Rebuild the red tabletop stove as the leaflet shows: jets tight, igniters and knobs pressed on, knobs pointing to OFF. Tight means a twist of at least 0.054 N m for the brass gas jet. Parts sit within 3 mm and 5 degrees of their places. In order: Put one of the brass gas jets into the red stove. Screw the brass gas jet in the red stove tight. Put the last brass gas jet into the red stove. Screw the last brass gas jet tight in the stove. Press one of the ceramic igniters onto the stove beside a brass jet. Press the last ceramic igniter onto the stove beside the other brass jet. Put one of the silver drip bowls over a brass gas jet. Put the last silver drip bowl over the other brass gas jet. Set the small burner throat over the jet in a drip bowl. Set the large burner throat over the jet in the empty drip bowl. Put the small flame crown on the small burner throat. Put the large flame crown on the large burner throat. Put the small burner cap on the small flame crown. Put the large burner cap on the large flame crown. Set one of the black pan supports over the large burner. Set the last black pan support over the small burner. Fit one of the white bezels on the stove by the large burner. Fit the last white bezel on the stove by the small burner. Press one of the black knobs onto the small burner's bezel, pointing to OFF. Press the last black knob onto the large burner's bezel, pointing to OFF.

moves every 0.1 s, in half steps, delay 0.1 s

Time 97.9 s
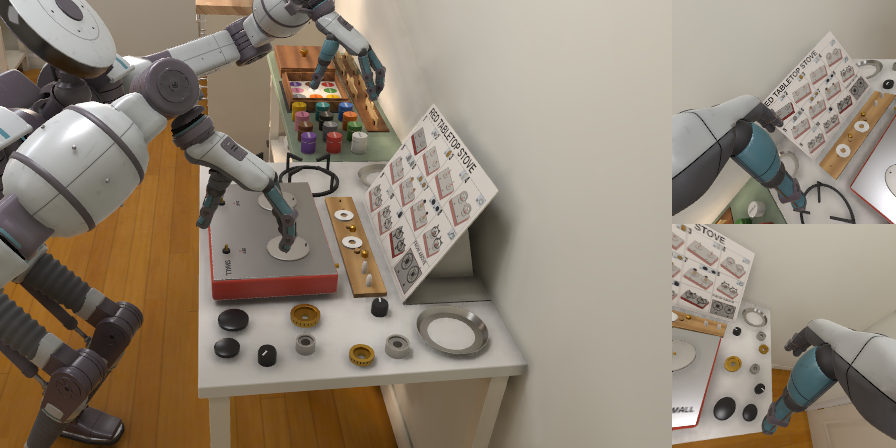C533 R477648473500600500597500477119t521486652i530630654m506630655e382644401 L519640615499600500403499524119t522514652i530370654m506370654e451646710

hold
B499499501
B498495505
B495490511
B493484516
B491480521
B489475525
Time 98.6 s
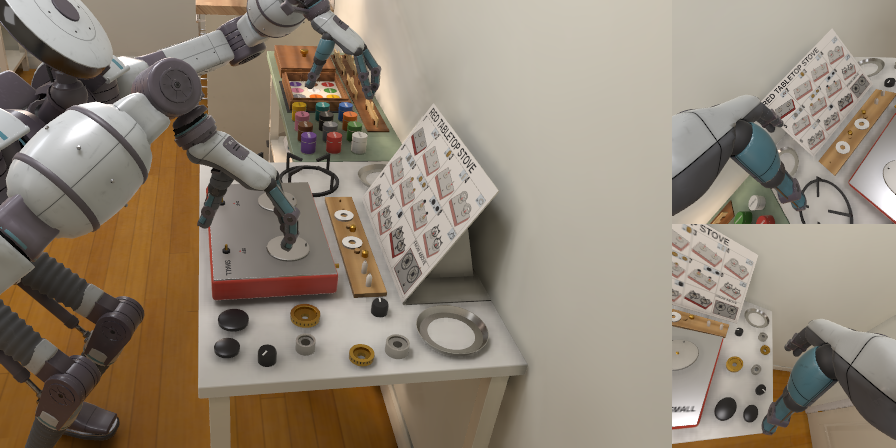C533 R478648474500600500598500480119t521486652i530630654m506630655e384644399 L515640617499600500402499521119t522514652i530370654m506370654e444646710

B487471529
B486468532
B485466536
B484464538
B483462539
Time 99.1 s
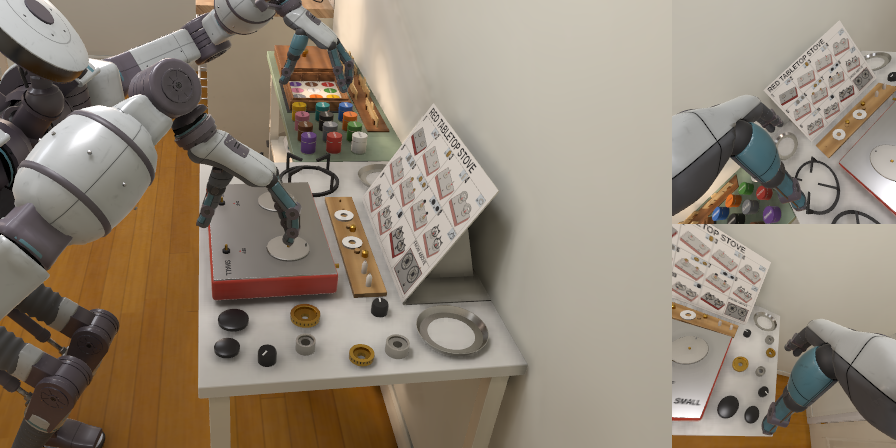C533 R478647476500600500600500491119t521486652i530630654m506630655e393644392 L499640623499600500400499510119t522514652i530370654m506370654e419646707

B483462539
B483462539
B484463538
B484464537
B485466535
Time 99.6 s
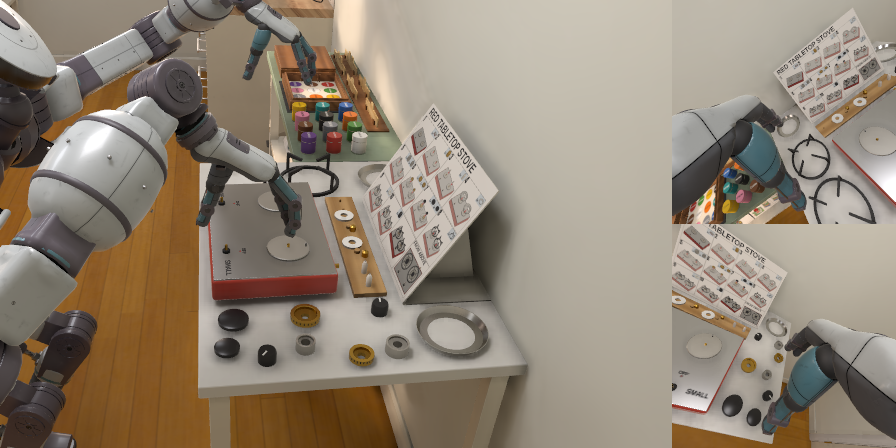C533 R477647480500600500600500507119t521486652i530630654m506630655e408644383 L475640628499600500400499494119t522514652i530370654m506370654e380646698

B486469532
B488473528
B490477523
B492482519
B494487514
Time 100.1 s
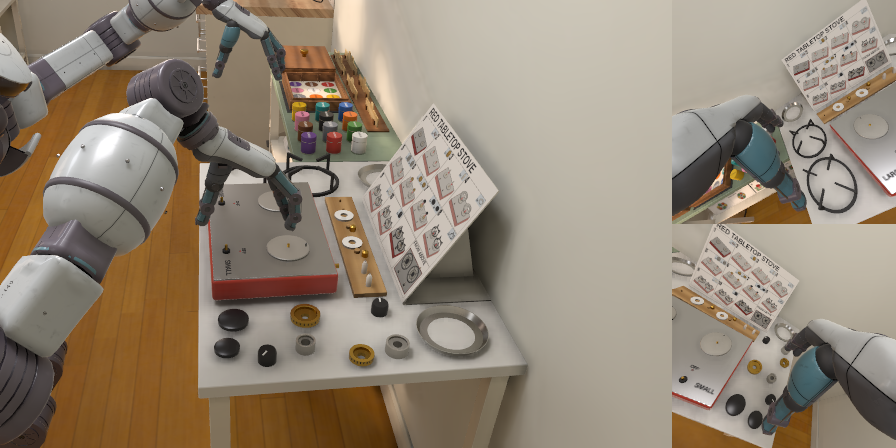C533 R477647482500600500599500517119t521486652i530630654m506630655e418644379 L459640629500600500401499484119t522514652i530370654m506370654e358646689

B496492509
hold
hold
hold
hold
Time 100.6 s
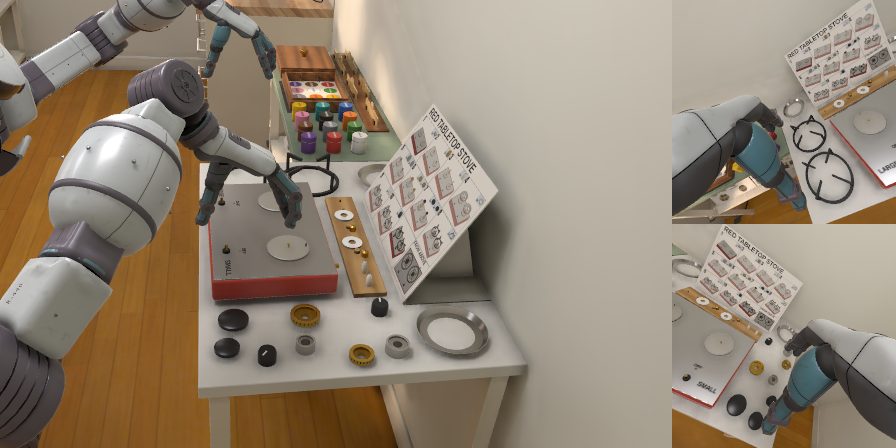C533 R477647483500600500598500519119t521486652i530630654m506630655e419644378 L456640629499600500402499481119t522514652i530370654m506370654e355646688

hold
hold
hold
Ri501500500
Ri502500500m502500500
Ri503500500m503500500
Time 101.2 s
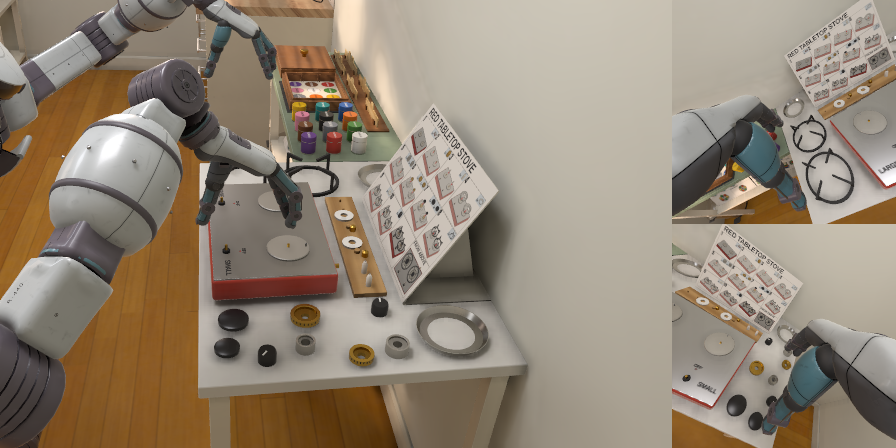C533 R477648483500600500598500519119t521486652i530629654m506630655e419644378 L456640629499600500402499481119t522514652i530370654m506370654e355646688

hold
hold
hold
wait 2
R511494511t500503501i501494501m500497500 L493500513500492500500
R522490526500498500500t500506501i501490501m500493500 L486504528500484500500
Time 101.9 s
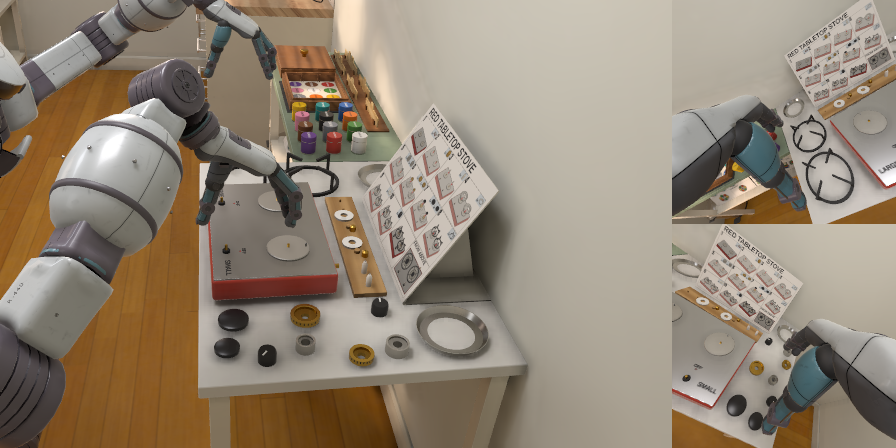C533 R478647483500600500598500519119t521487652i533628654m509630655e420643379 L455640630499600500402499479119t522514652i530370654m506370654e355646688

R534498540500496500500t500509501i500489500m500490500 L476518546500476500500
R542512548500496500500t500510501i500490500m500489500 L468536559500470500500
R545522551500496500500t500510500i500490500m500489500 L465546562501466499500
R545526549t500511500i500490500m500489500 L468546556501470499500
R543528547501496499500t500510500i500489500m501490500 L478536541500478500500
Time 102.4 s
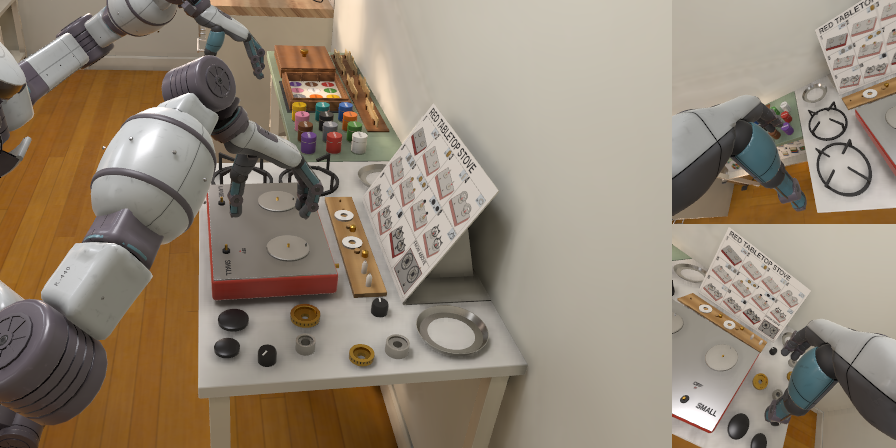C533 R488650495499600500597501522088t522503653i534609655m509613654e431644389 L448649644500600500411500455119t522514652i530370654m506370654e341650691

R542530546t500510500i500489500m501490500 L488526523500486500500
R542532546500496497500t500511500i500489500m500489500e528506534 L496514510
R543532547t500510500i500489500m500489500
R542532546500496500500t500509500i500490500m500489500
R541534547500496500500t500509500i500489500m500489500
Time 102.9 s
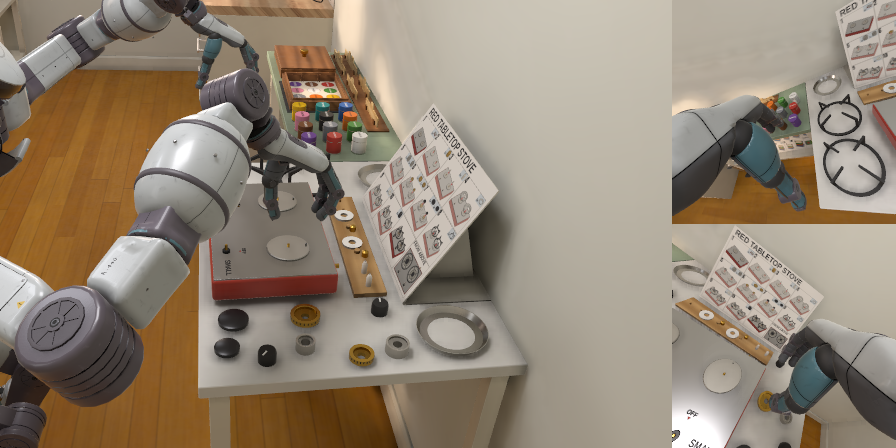C533 R500658508499600500597501526055t522518654i534592655m509596655e439646399 L446652648500600500414500449119t522514652i530370654m506370654e337651692

R542534546501496499500t500509500i500489500m500489500
R542534546t500510500i500495500m500489500
R541534544500498497500t500510500i500495500m500495500
R539536546500496497500t500506500i500499500
R541536544501496499500t500506498i500494499m500496499
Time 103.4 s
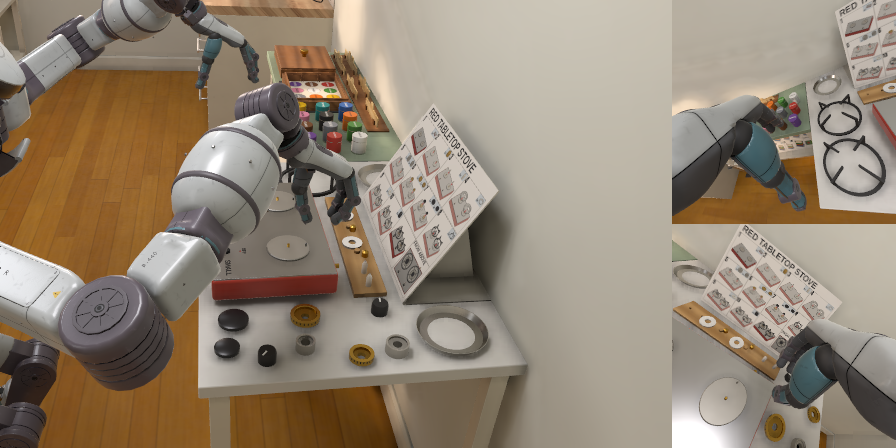C533 R511667520500600500596501529030t522532654i534581655m509583655e446650410 L446652648500600500414500449119t522514652i530370654m506370654e338651692

R541536544501496499500t500501500i500499500m500498500
R541536544m500499500
R539538543501496499500t501510498i499496499m500496499
R538538544t500501500i500501500m500499500
R538538544500496497500t500501500
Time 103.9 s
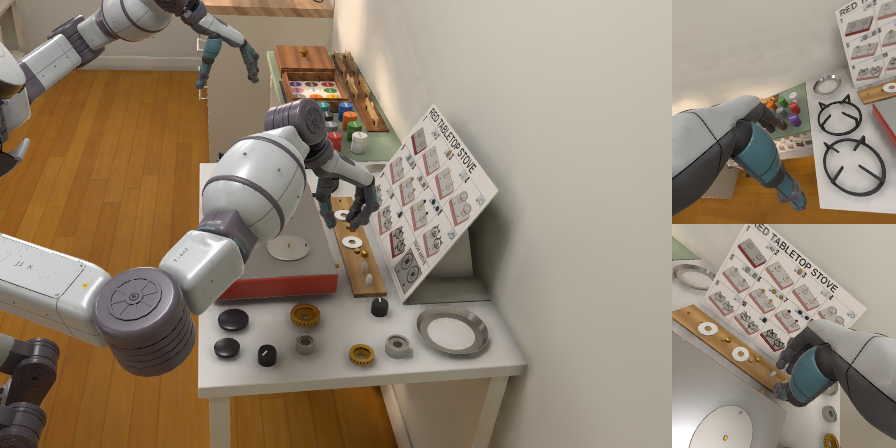C533 R521676530499600500595501532020t522538652i533577654m509579654e451654419 L446652648500600500414500449119t522514652i530370654m506370654e338651692

R539538543t499497501
R538540541500498500500
R538542541500498500500
R535544539501496499500
R527538530
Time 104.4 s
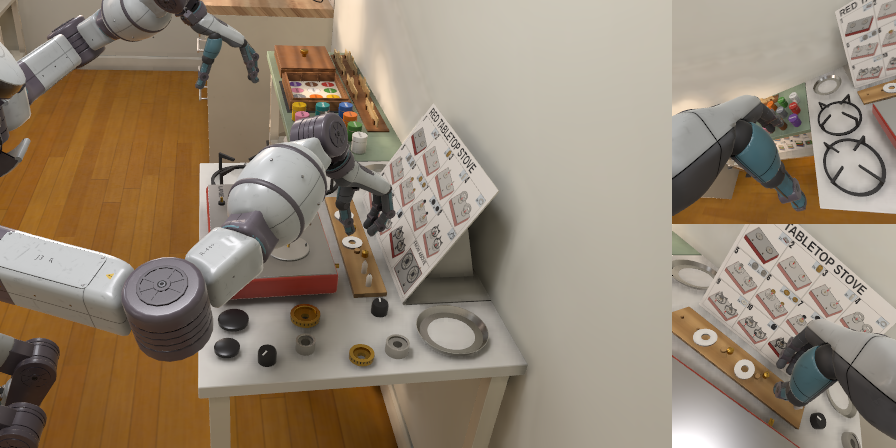C533 R532688543499600500594501534024t521536653i534580655m509580654e456659433 L446652648500600500414500449119t522514652i530370654m506370654e338651692

R517530517
R508516509
hold
hold
hold
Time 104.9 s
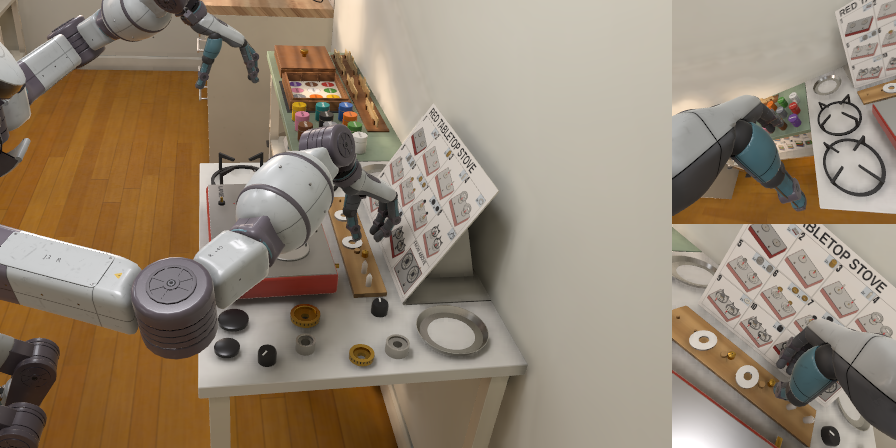C533 R535692545500600500594500535024t521536653i534580655m509580654e457661435 L446652648500600500414500449119t522514652i530370654m506370654e338651692

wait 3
Lt500501500i500498499
Lt500509496i500489495m500494497
Lt498518491i500480488m500486491
Lt500526482i500476482m500475483
Lt501521484i500480483m500476481
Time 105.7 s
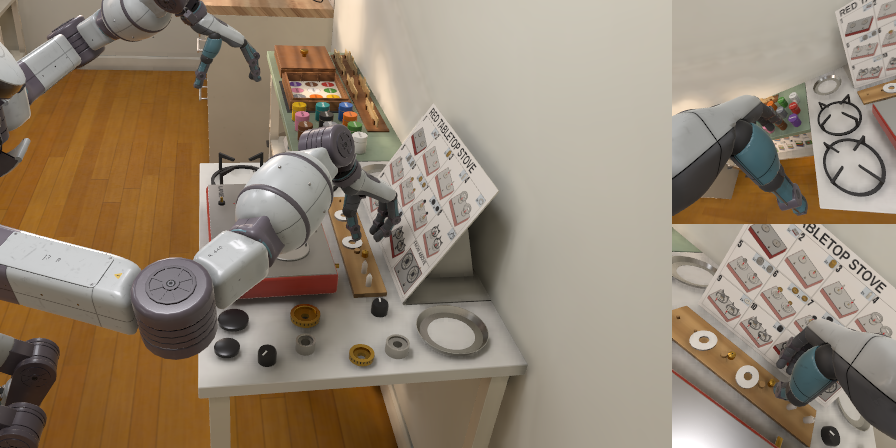C533 R535692545500600500594500535024t521536653i534580655m509580654e457661435 L446652648500600500414500449119t521526646i530356646m506360648e338651692

Lt500512489i500491491m500485487
Lt500507493i500495494m500494493
Lt500502497
Lt500501498m500499499
Lt500501498
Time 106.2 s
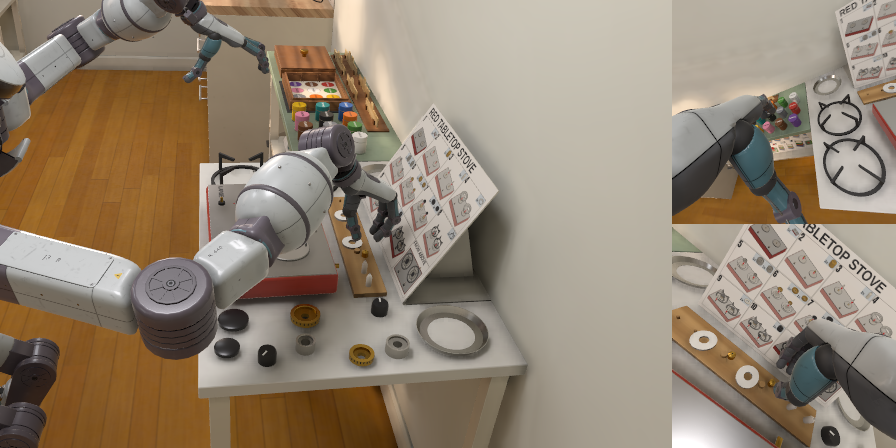C533 R535692545500600500594500535024t521536653i534580655m509580654e457661435 L446652648500600500414500449119t521544631i530341631m506340632e338651692

R500506500
R500522500
R499538501
R499546501
R500542500
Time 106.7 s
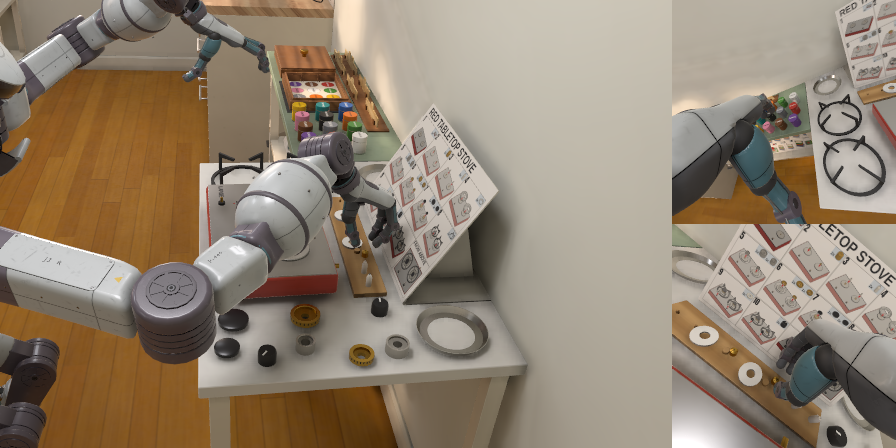C533 R534699546500600500594500535024t521536653i534580655m509580654e457664435 L446652648500600500414500449119t521544630i530340630m506340632e337651692

R501532499
R500522500
hold
R500502500
hold
hold
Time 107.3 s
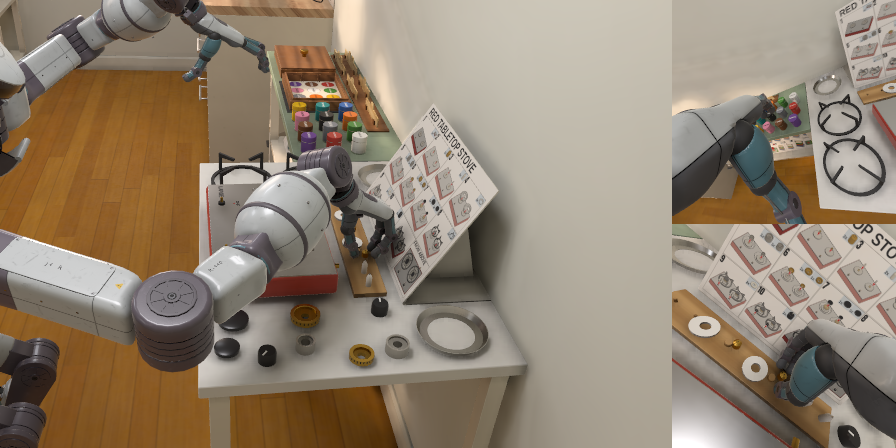C533 R534704546500600500594500535023t521536653i534580655m509580654e456667435 L446652648500600500414500449119t521544630i530340630m506340632e338651692

R501500499t500502500i500498500m500498500
R501498499t500505500i500495500m500495500
hold
R500500500t500504500i500495500m500495500
R500502500t500504500i500495500m500495500
Rt500504500i500495500m500495500
Rt500504500i500495500m500495500
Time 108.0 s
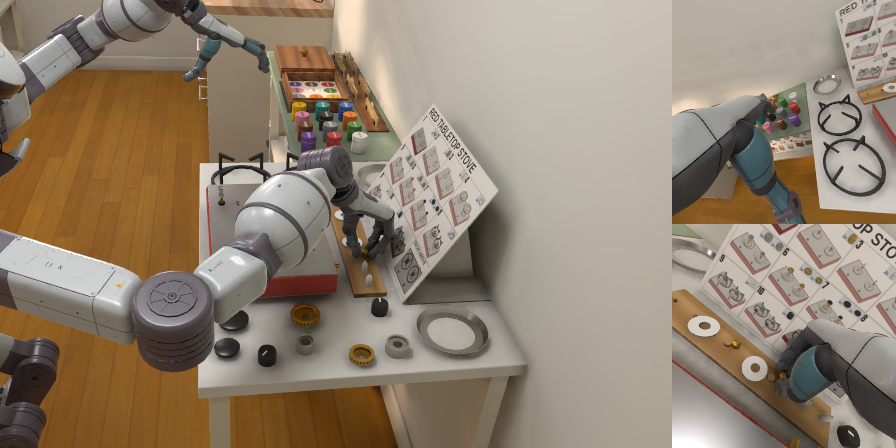C533 R535704545500600500594500535010t521542653i534573655m509572654e456667435 L446652648500600500414500449119t521544630i530340630m506340632e338651692

Rt500505500i500495500m500495500
Rt500502499i500499499m500499499
Rt500506498i499498499m499498499
Rt501511496i499496498m499496497
Rt501512496i499495498
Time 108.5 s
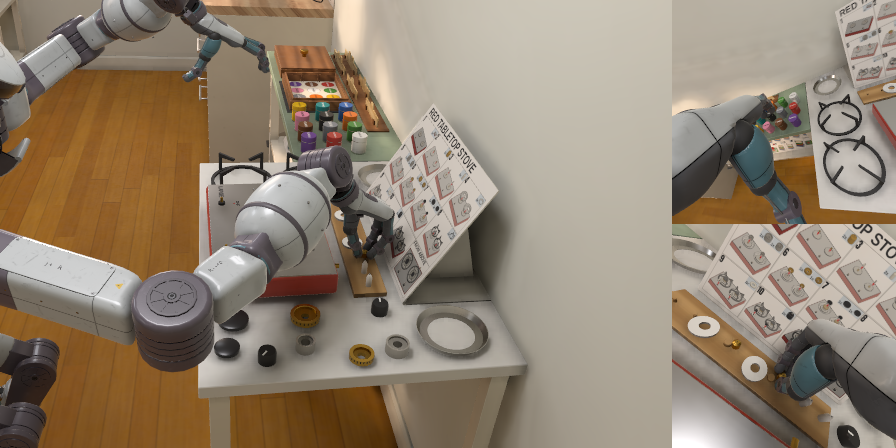C533 R535704545500600500594500535006t521543653i534570655m509570654e456667435 L446652648500600500414500449119t521544630i530340630m506340632e338651692

Ri499494498m500495498
R500498500 Lt500498502i500502502m500502502
R500486500 Lt500494504i500505505m500505505
R497472500500498500500 Lt500492509i500508508m500508508
R486456494500494500500 Lt500489509i500510509m500510509
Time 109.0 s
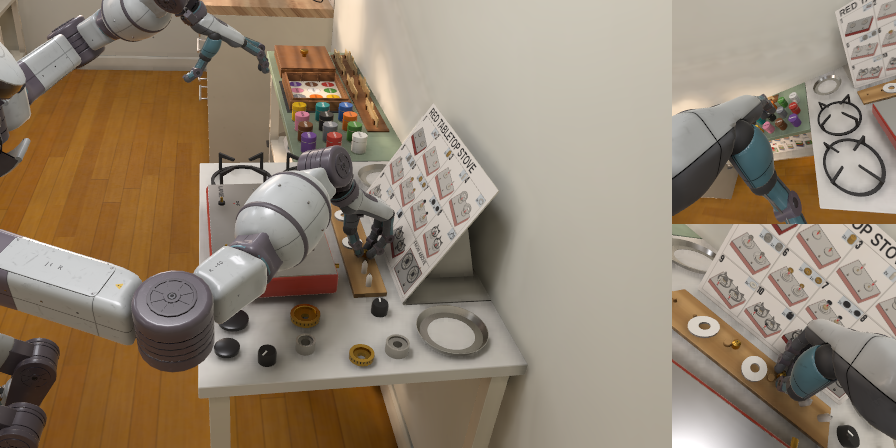C533 R535703545500600500594500535003t522546652i534570655m509568654e456666434 L446652648500600500414500449119t521542632i530342633m506342634e338651692

R469446488500490500500 Lt500490508i500508507
R448440478500486500500 Lt500498502i500502501m500501500
R428444472500480500500 Lt500504498i500501501m500501501
R418452468500476500500 Lt500502499i500503503m500504503
R413460465499472501500e475482438 Lt500498501
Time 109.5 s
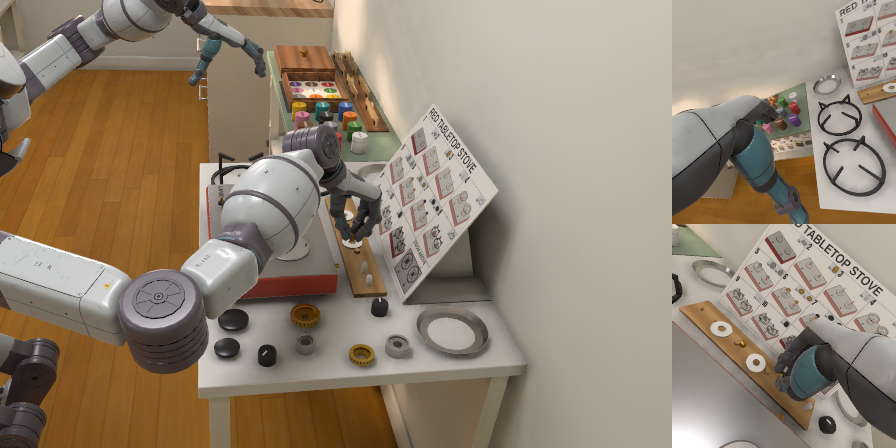C533 R522688541501600500588499547003t522546652i534570655m509568654e452660423 L446652648500600500414500449119t521534640i530351641m506351642e337651692

R410470465500472503500e472486438 Lt500496502
R410478465500472503500e469494437
R413490465500474503500 Li500501500
R421504468500476503500 Lt500498501i500504501m500502501
R446516480500484503500 Lt500501500i500500499m500499500
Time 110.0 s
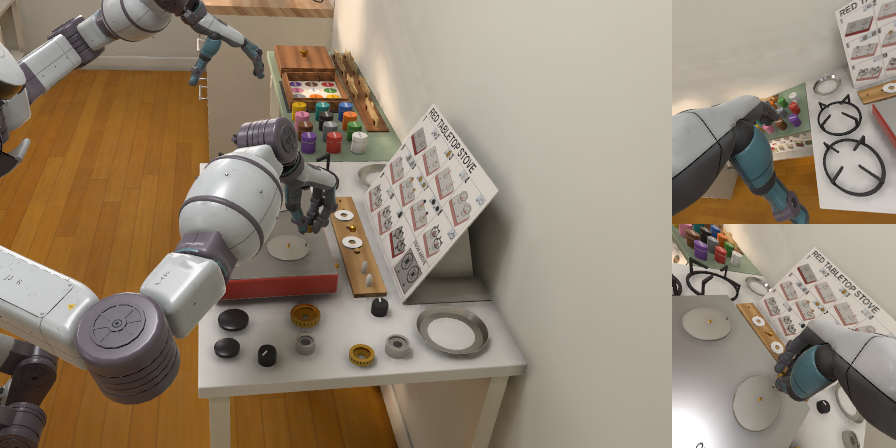C533 R499682532502600500574499567003t522546652i534570655m509568654e444660406 L446652648500600500414500449119t522530642i530356644m506355645e338651692

R473520490500492503500 Lt500499500i500499500m500499500
R490518498499496504500
R497510500500498503500i498493497
hold
hold
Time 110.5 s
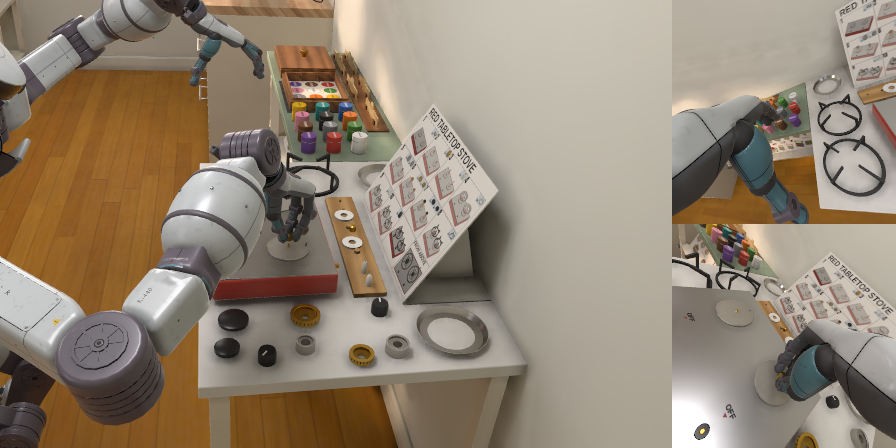C533 R493686530500600500570500571003t522546652i534570654m509568654e443661404 L446653648500600500414500449119t522529642i530355644m506355645e338651692

hold
hold
hold
R499508499
R497516497
R497518497
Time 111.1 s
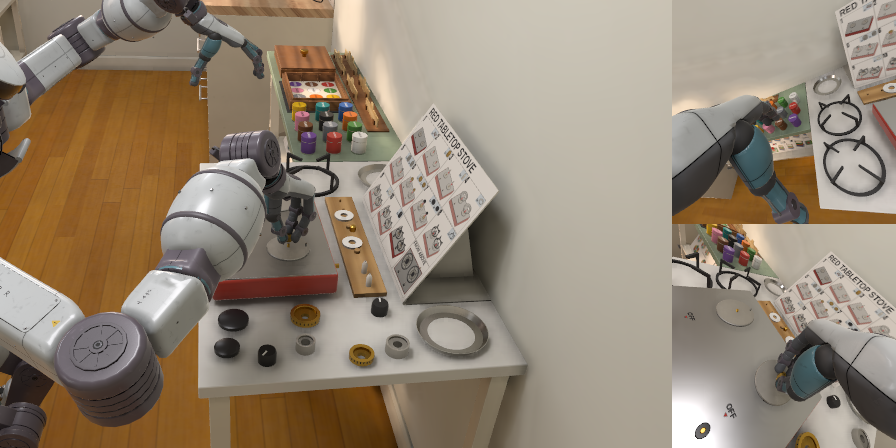C533 R493687529500600500570500571003t522546652i534570654m509568654e442662404 L446652648500600500414500449119t522529642i530355644m506355645e338651692

R499512499
R500506500
hold
hold
R499504501499538501500e510506516
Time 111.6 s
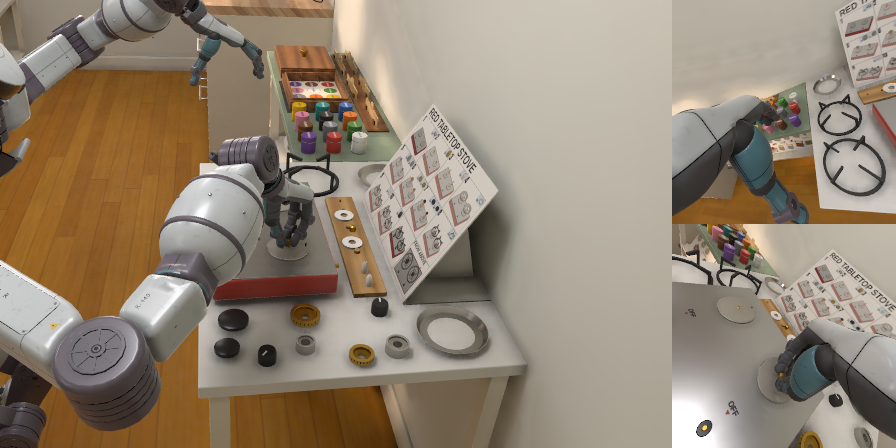C533 R493688529500600500570500571003t521545652i533570654m509568654e442663403 L446652648500600500414500449119t522529642i530355644m506355645e338651692

R499504501499576501500
R499504504500594500500
R500504506499602499500
R500504506499602499500
R501504504499586499500
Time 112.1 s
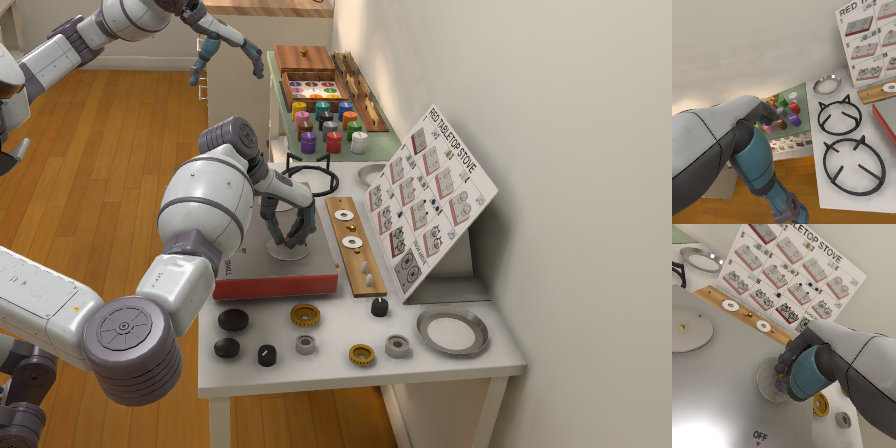C533 R492689530499600502600501498003t521545652i533570654m509568654e450661417 L446652648500600500414500449119t522529642i530355644m506355645e338651692

R501504504496570499500
R500504503496564501500e526468567
R499502504496564501500e519414554
R500498503497566500500e511372554
R500498503497568500500e504366558
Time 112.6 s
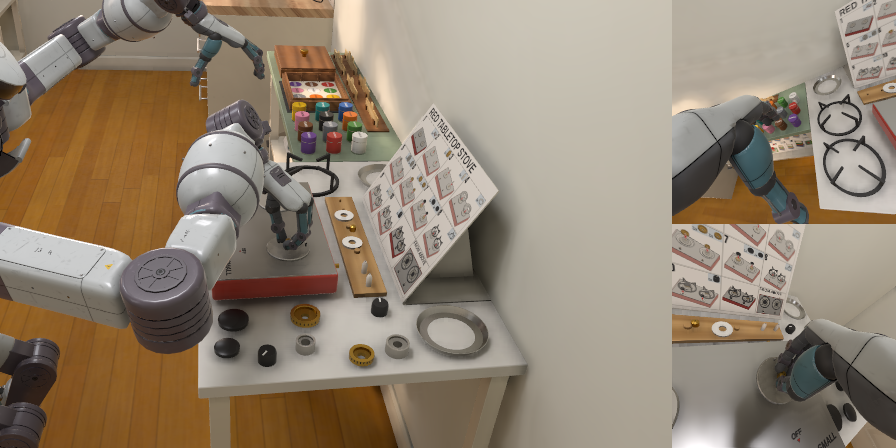C533 R492689530500600501580501440003t521546652i534571654m509568654e456646433 L446653648500600500414500449119t522529642i530355644m506355645e338651692

R501498501497570500500e499380565 Le499498501
R503500500499586501500t500508498e495388581
R503500500499606501500e491394593
R504498499499616501500e491418593
R503500497499618501500e492448575
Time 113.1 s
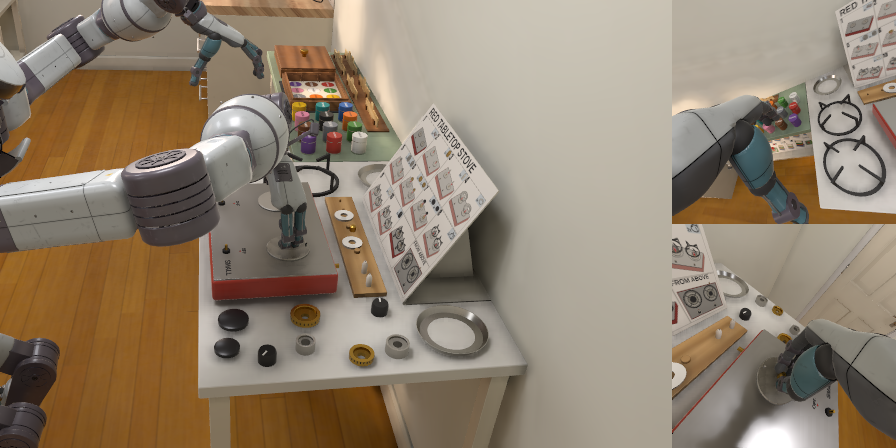C533 R493689531500600501507501400003t521545653i533570654m509567654e454618453 L446652648500600500414500449119t522529642i530355644m506355645e337651692

R503500497499620501500e498480555
R504500496499620501500t502511497i499494498m500498499
R504502496499620501500e507524499
R503502494501618501500
R501502493501618501500e500514452
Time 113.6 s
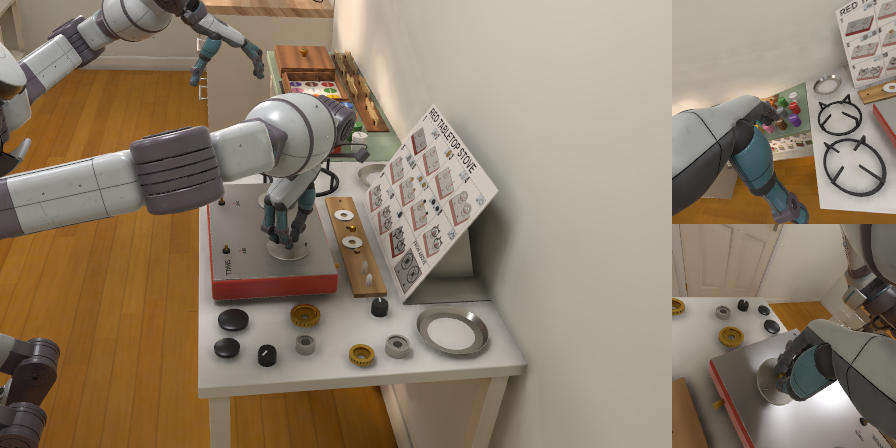C533 R494689531501600500414501449003t520545653i534569654m509568654e455618459 L446653648500600500414500449119t522529642i530355644m506355645e338651692

R502502490501620501500
R500502492501620501500e485500411
R499502490503620500500
R499502490503620500500e464486381
R496502490504620499500e452470379
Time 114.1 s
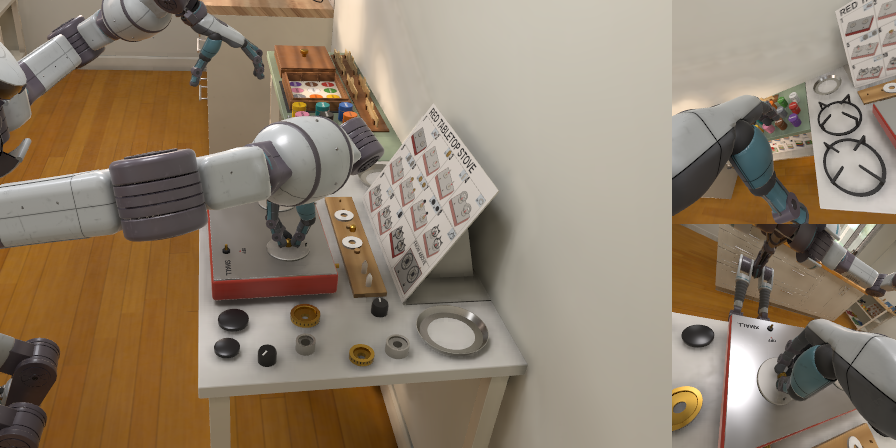C533 R494689530500600498416501554003t520546653i534569654m509569654e450616437 L446653648500600500414500449119t522529642i530355644m506355645e337651692

R494502491504618499500e442460386
R494502491504616499500e434448402
R493502493504580499500e453464434
R494502494504532499500e478494460
Rm500494497e496510482
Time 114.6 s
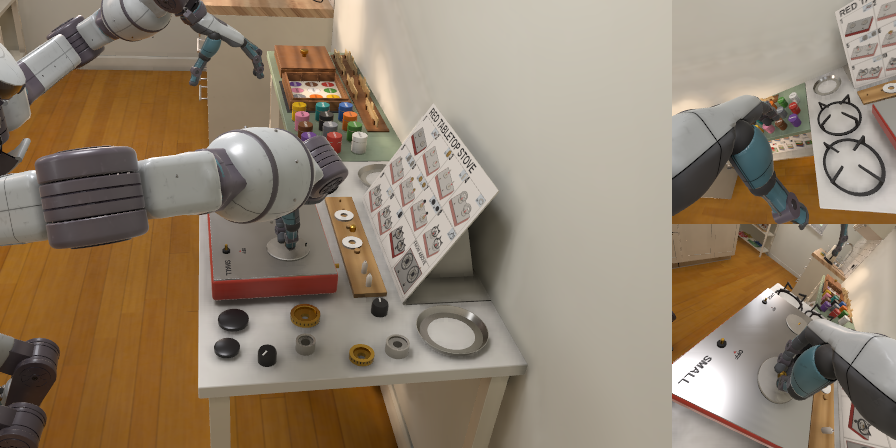C533 R494689529500600499481500598003t520547652i534570654m509570655e438607418 L446652648500600500414500449119t522529642i530355644m506355645e337651692

hold
R494502497
hold
hold
R494502497500502500500t501505499i499496499m500496499e500508492
R494502500500504500500t500501500i500499500m500499500e500512489
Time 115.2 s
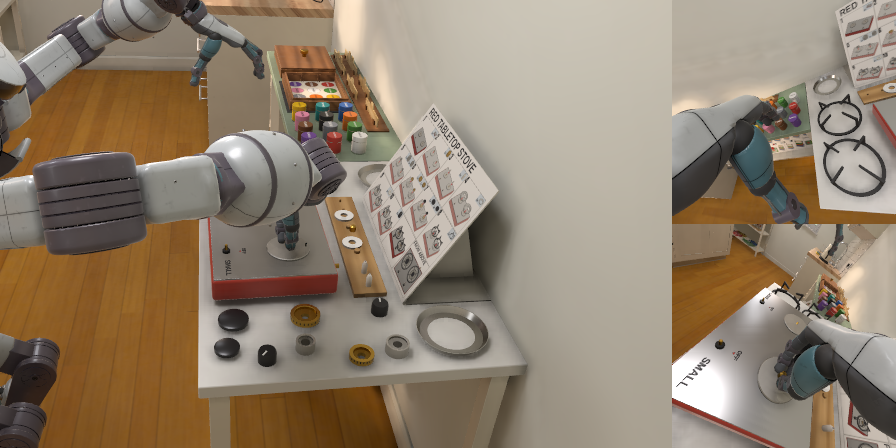C533 R494689529499600500481500598003t520547652i534570654m509570655e438607417 L446653648500600500414500449119t522529642i530355644m506355645e337651692

R494502500500504497500t500499500i500501500m500501500e500516486
R493502499500504497500e497514483
R494502497500506500500t501499500i500501500m500501500e499512487
R494502500500498500500i500501500m500501500e504516493
R496502501500456500500t500496500i500504500m500504500
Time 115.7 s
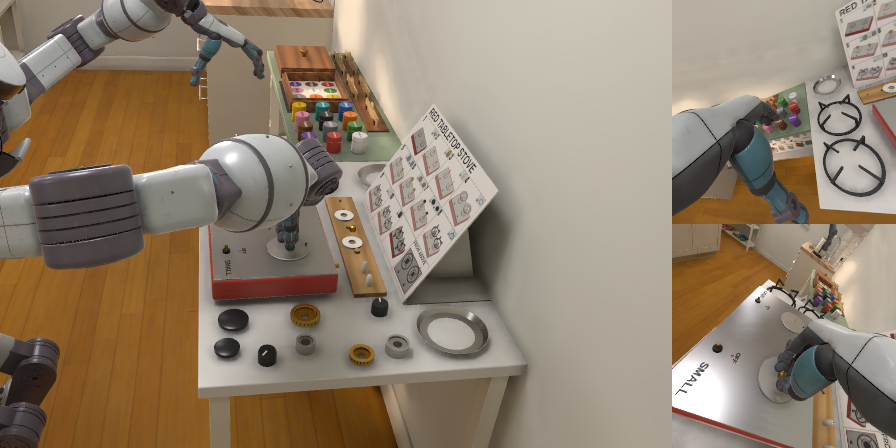C533 R494689529499600500487500599006t520545653i534572655m509572655e438610415 L446653648500600500414500449119t522529642i530355644m506355645e337651692

R497502500499412499500t500494500i500506500m500507499
R501504501500388500500t501494500i499504500m500506499
R504502501500380500500e557542604
R503502503499376501500m501500500
R500500506497376500500m500498500
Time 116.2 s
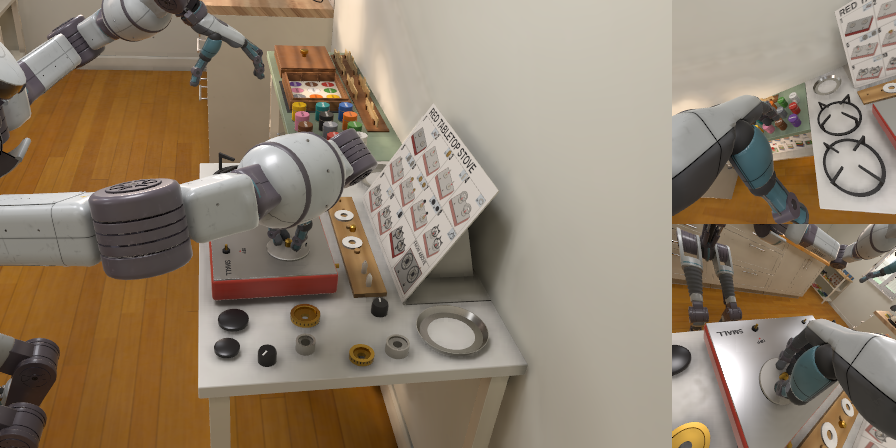C533 R494689529500600502411500546019t521539653i533577655m509580654e452623434 L446653647500600500414500449119t522529642i530355644m506355645e338651692

R500500506497376500500m500498500e530508616
R500500503497376500500
R500500503496380499500e509488581
R499500504496384499500e498466566
R499498504496382499500e485444548
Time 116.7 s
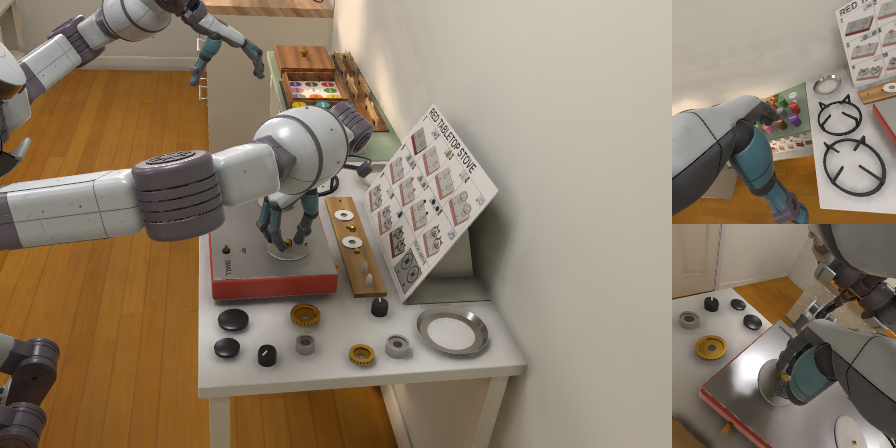C533 R494689530499600502413501451019t521539653i533577655m509578654e456624454 L446652648500600500414500449119t522529642i530355644m506355645e337651692

R497498503497380497500e484448524
R499498501497378497500
R497500500499376499500e485466473
R497500500500374497500
R497498500500376497500e478472429
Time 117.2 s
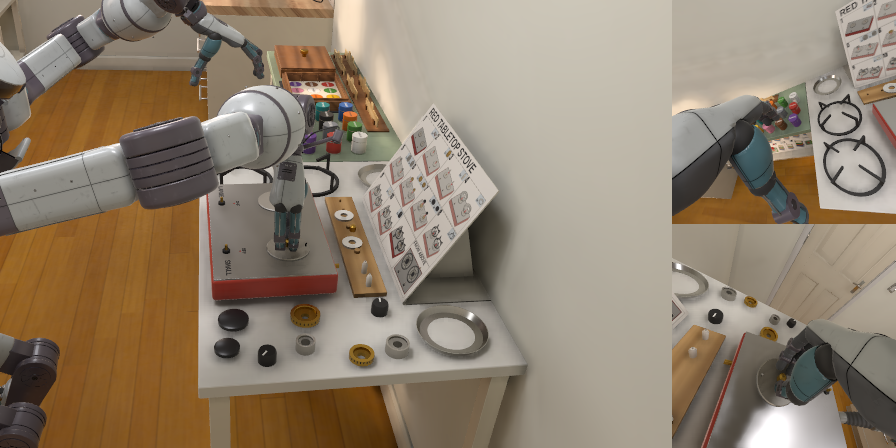C533 R493689530499600500515501401019t521539653i533577655m509578654e452611454 L446653648500600500414500449119t522529642i530355644m506355645e337651692

R496498501500376497500
R496498501501376499500
R496498499503374500500
R497498497504376499500
R497498497504382499500
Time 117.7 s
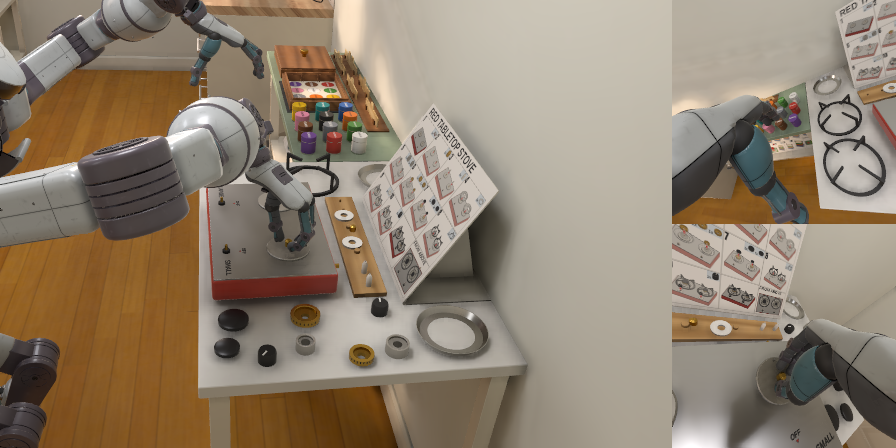C533 R493689530498600499595501470019t521539653i533577655m509578654e445612427 L446652648500600500414500449119t522529642i530355644m506355645e337651692

R496498499504390499500
R497498500504400499500i500498500m500498500e466544402
R499498499504412499500t500503500i500495500m500495500
R501496499504420499500i500495500
R501500499504426499500t500503501i500495500m500495500
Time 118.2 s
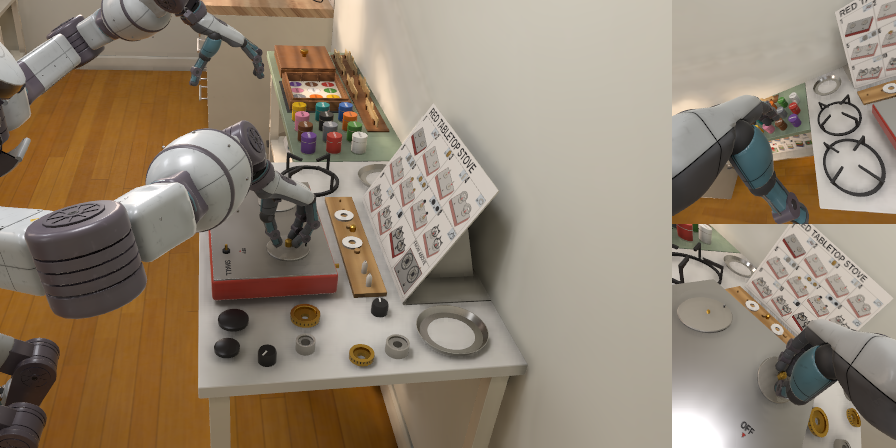C533 R492689530499600498585502553013t521541653i533574655m509574655e438623406 L446652648500600500414500449119t522529642i530355644m506355645e337651692

R501500499504452499500t500503501i500499500m500501500e489524472
R500498500504486499500t500504500m500502500
R497498500503506500500t500506500
R497498500503512500500t500506500
R500500500500534500500t500505500e511516509
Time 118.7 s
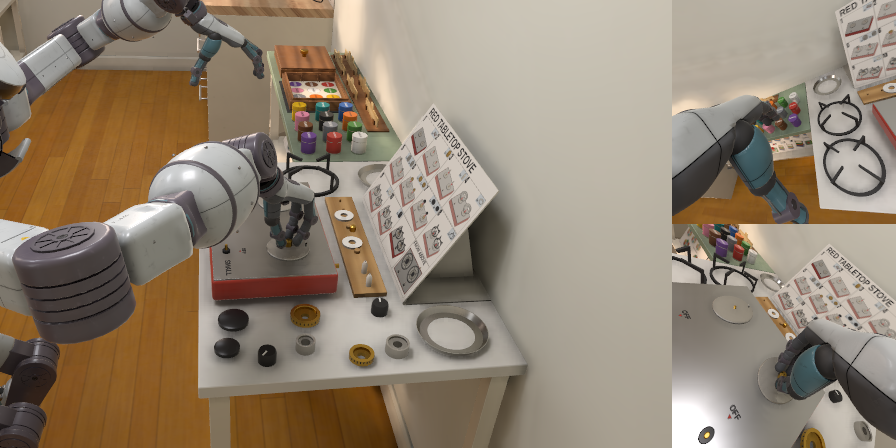C533 R492689530500600500576500566007t521546654i534573655m509575655e437625402 L446652648500600500414500449119t522529642i530355644m506355645e337651692

R501500501500562500500t500502499i500498499m500498499e528542523
R500502503500580500500t501506497i499495498m500496498e538544539
R501500504499590499500t502511496i499493498m500494498
R501498504499600499500t502512496i499493498
R503498503496606499500
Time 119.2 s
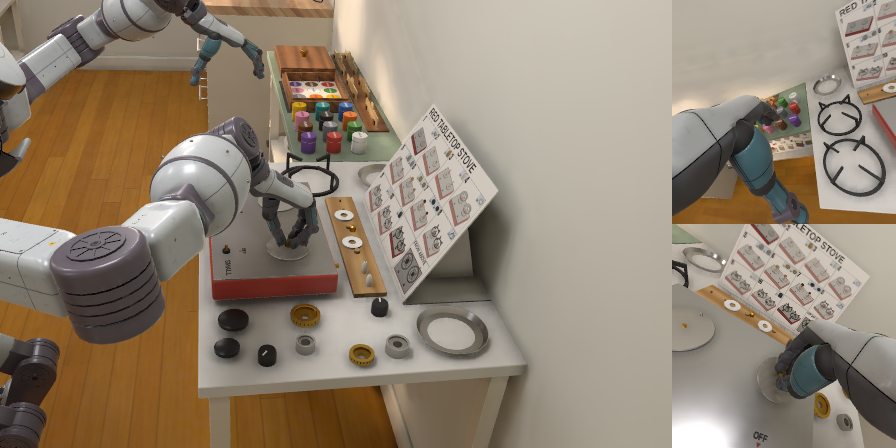C533 R492689530499600502600501499003t521548653i534571654m509572653e445630415 L446652648500600500414500449119t522529642i530355644m506355645e337651692

R503500503496608499500t502513496e540462615
R504500501496610499500i498493498e530446622
R504500501494616500500i498494498e514418629
R504500499496616501500e502410630
R504500496494612500500e496428616
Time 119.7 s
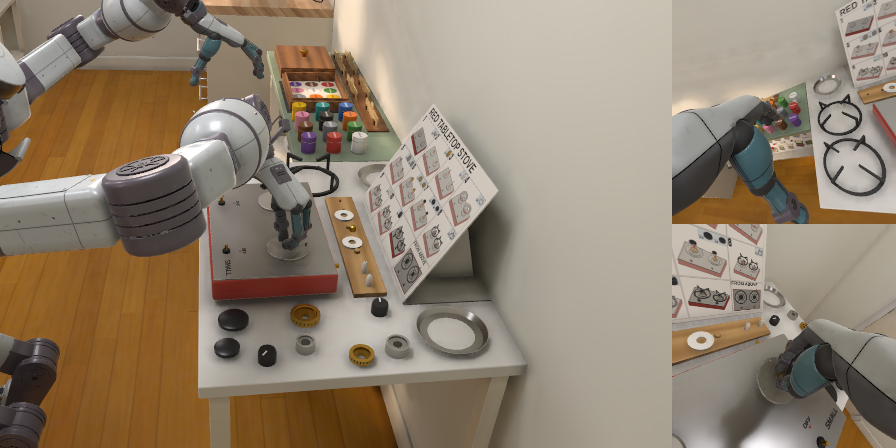C533 R493689531500600502551502414003t521547653i534571654m509571653e451614445 L446653648500600500414500449119t522529642i530355644m506355645e337651692

R504500496496610501500
R503500494496612501500
R504502493497616503500e517532545
R501502493499620501500m500501500e511522528
R500502492499622501500
